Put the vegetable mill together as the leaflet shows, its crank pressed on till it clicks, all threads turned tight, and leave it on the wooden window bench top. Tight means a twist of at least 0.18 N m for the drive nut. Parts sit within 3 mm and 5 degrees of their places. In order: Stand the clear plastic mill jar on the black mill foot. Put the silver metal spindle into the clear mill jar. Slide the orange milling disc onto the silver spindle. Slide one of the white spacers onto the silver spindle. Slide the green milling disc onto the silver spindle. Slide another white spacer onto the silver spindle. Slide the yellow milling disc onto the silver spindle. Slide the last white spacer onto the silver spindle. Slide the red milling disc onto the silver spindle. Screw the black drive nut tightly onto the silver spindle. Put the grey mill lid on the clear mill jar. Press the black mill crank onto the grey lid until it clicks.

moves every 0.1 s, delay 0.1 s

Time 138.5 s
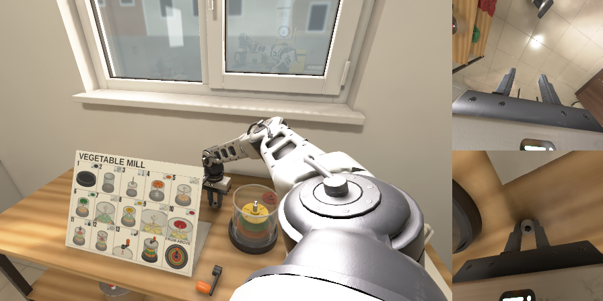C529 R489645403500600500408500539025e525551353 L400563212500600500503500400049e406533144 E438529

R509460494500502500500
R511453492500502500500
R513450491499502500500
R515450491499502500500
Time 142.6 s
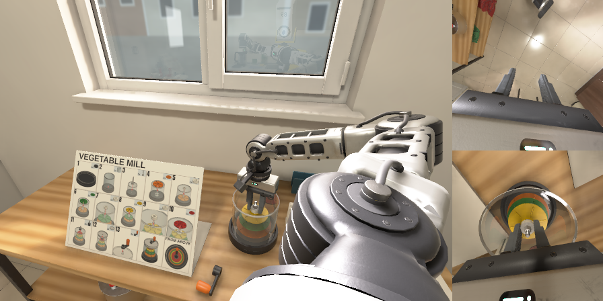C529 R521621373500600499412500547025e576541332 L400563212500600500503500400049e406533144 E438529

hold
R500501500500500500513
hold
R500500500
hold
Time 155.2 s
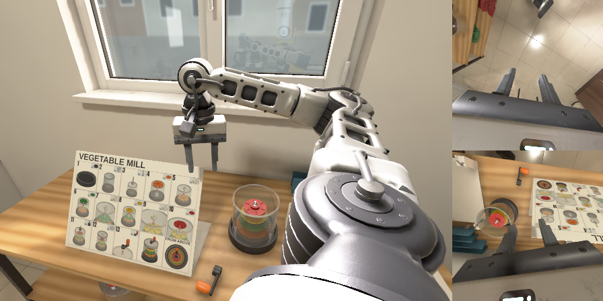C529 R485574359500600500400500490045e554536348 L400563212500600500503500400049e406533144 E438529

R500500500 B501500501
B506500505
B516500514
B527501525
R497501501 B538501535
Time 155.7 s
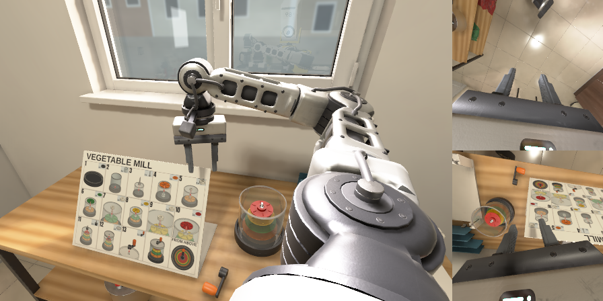C529 R484574359500600500400500490045e556536347 L400563212500600500503500400049e406533145 E438529

B547502543
R498500500 L499501500 B555502550
L499501499 B560503555
B564503559
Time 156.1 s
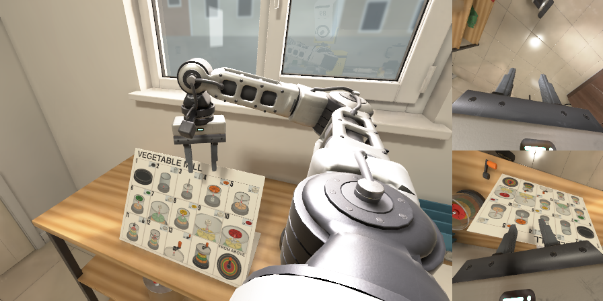C529 R484574359500600500400500490045e559536345 L400563212500600500503500400049e407533145 E438529

R499500500 B566504561
B566504561
B563504559
B558503554
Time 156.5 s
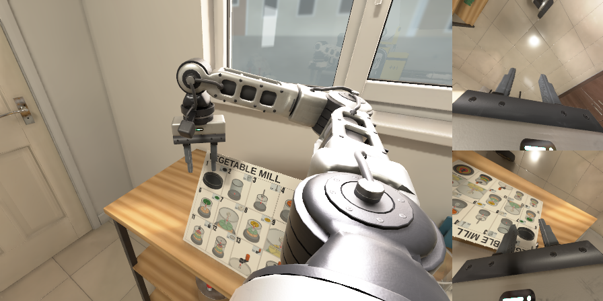C529 R484574359500600500400500490045e559536345 L400563211500600500503500400049e407533144 E438529

B552503549
B545502542
B536501534
R502500499 L501499500 B526500524
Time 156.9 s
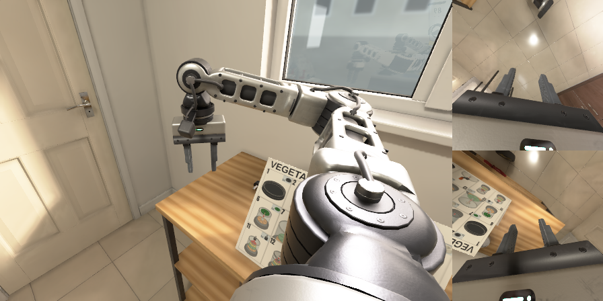C529 R484574359501600500400501490045e557536346 L400563211500600500503500400049e407533144 E438529

B515500513
R503499500 L502499500 B506500503
B505500492
B513500480
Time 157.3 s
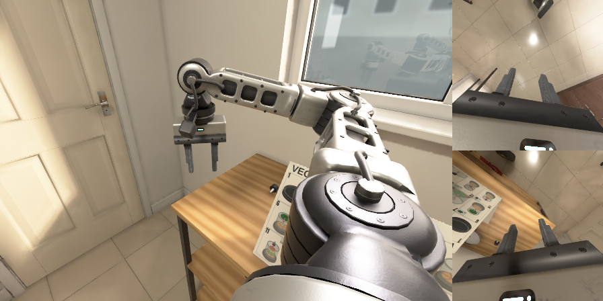C529 R485574359500600500400500490045e553536348 L400563212500600500503500400049e406533144 E438529

B522499469
L497501503 B531499459
R500501501 B537498449
B543498441
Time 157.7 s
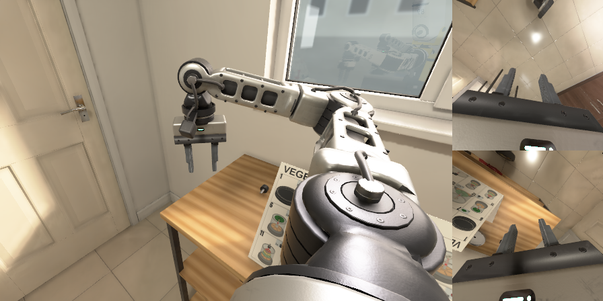C529 R485574359500600500400500490045e553536348 L400563212500600500503500400049e409533142 E438529

B548497434
R500501500 B552497428
B554496425
R501500501 L500500501 B555496423
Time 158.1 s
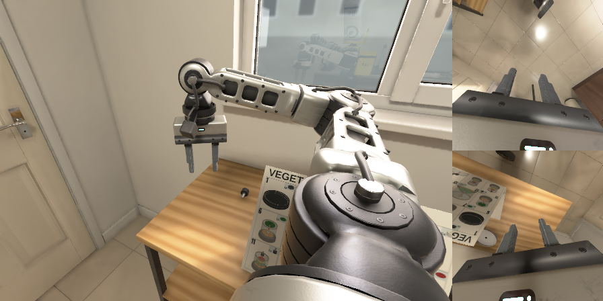C529 R485574359500600500400500490045e553536348 L400563212500600500503500400049e411533140 E438529

R501500501 B555496422
B555496423
B553496427
B549497432
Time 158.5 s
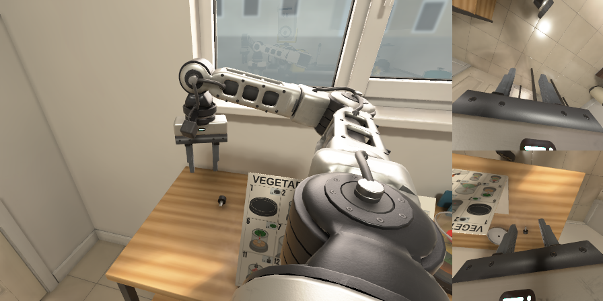C529 R485574359500600500400500490045e554536348 L400563212500600500503500400049e406533145 E438529

B544497437
B539498445
B533499454
B526499464
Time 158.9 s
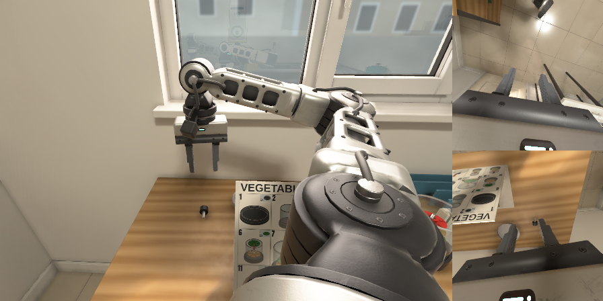C529 R485574359500600500400500490045e554536347 L400563212500600500503500400049e406533145 E438529

R500499499 B518499475
R500500499 L502499499 B509500487
R499500499 L501500498
hold
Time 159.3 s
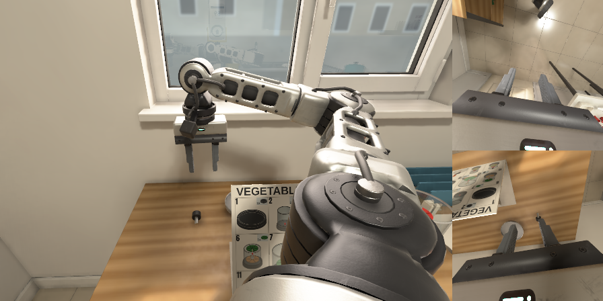C529 R485574359500600500400500490045e554536347 L400563212500600500503500400049e406533144 E438529

hold
R500500501 L500500501
hold
hold
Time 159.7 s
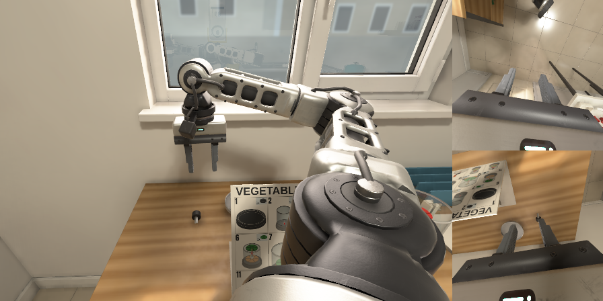C529 R485574359500600500400500490045e554536348 L400563212500600500503500400049e406533144 E438529

R499510505
R497521511
R495531517
R494537520
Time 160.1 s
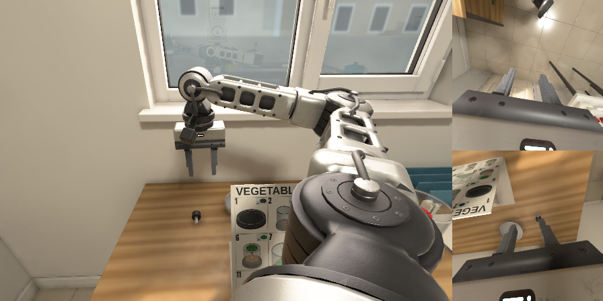C529 R484580362500600500400500490045e554536348 L400563212500600500503500400049e406533144 E438529

R493543523
R493545524
R493546524
R493546525
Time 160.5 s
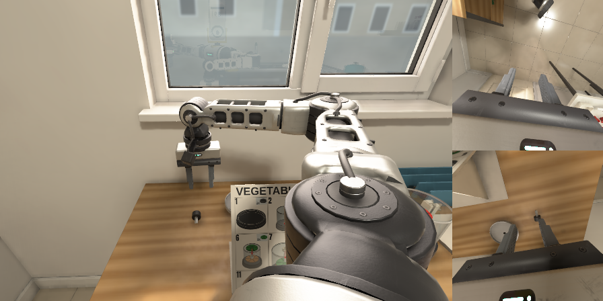C529 R481596371500600500400500490045e550538350 L400563212500600500503500400049e406533144 E438529

R493546525
R493545524
R493542522
R494537520
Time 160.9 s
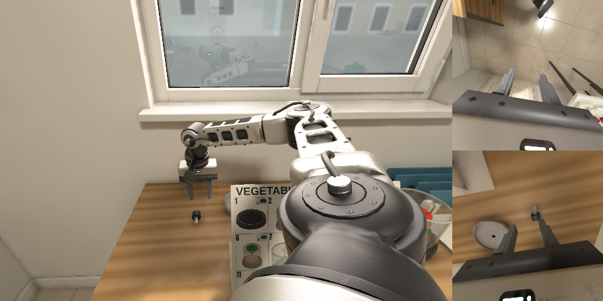C529 R478619383501600500400501490045e541543352 L400563212500600500503500400049e406533144 E438529

R495528515
R496519510e485505502
R498509505
R499502502
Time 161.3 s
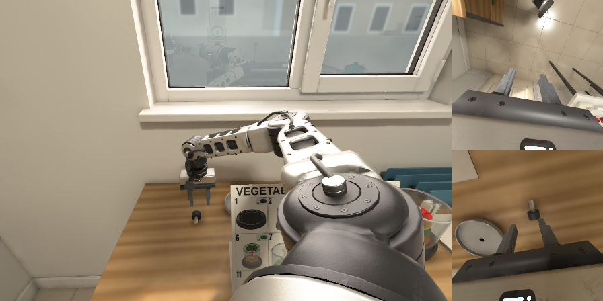C529 R476630389500600500400500490045e533547353 L400563212500600500503500400049e406533144 E438529

hold
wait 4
R501499500
hold
hold
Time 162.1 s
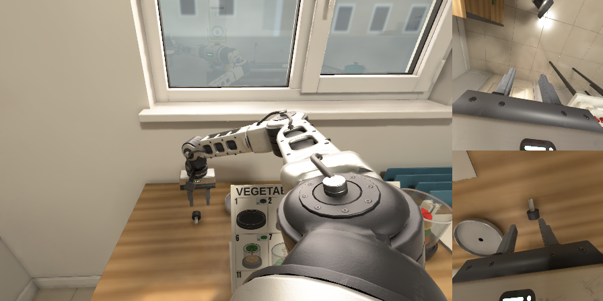C529 R476630389500600500400500490045e533547353 L400563212500600500503500400049e406533144 E438529

hold
R496507499
R493514499
R492520499
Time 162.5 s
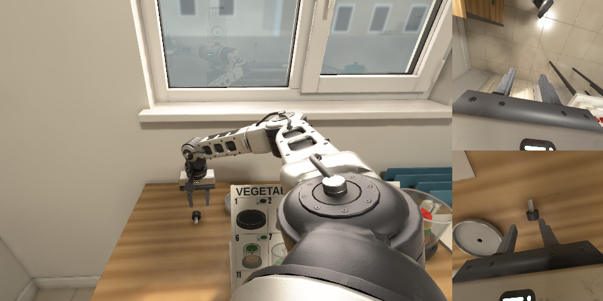C529 R475632389500600500400500490045e532548353 L400563212500600500503500400049e406533144 E438529

R493522499
R495523499500499500500
R497521500
R499516500
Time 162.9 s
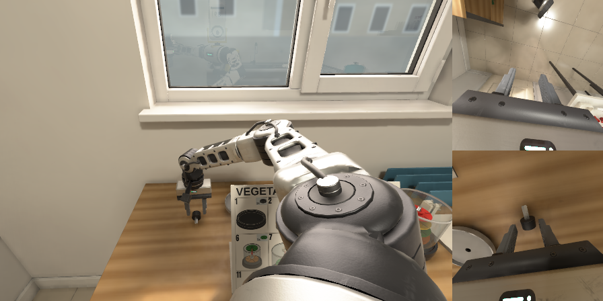C529 R473641389500600500401500489045e526552353 L400563212500600500503500400049e406533144 E438529

R500511500
R500506500
R500502501
hold
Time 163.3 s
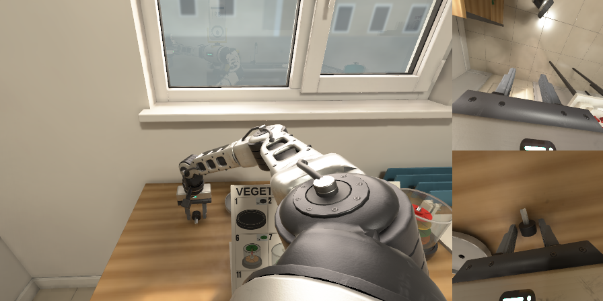C529 R472646389500600500401500489045e524555353 L400563212500600500503500400049e406533144 E438529

R500500500
R500500500500500500460
R500500500500500500460
R500500500500500500469
hold
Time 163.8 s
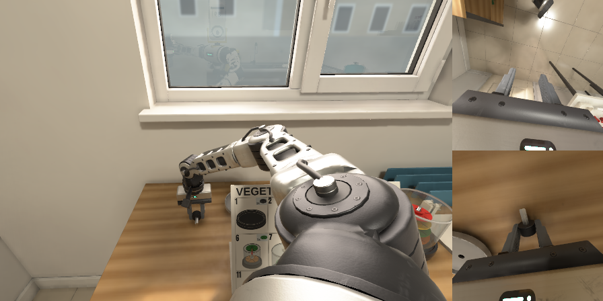C529 R472646389500600500401500489031e524555353 L400563212500600500503500400049e406533144 E438529

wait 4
R497493495498501500500 L502499510500497499476e496495507
R494485488495502500500 L505498521501493498500e492489517
R489477480491504500500 L507496532501489497500e488488525
R484472472487506500500 L508495539501487497500e487484533
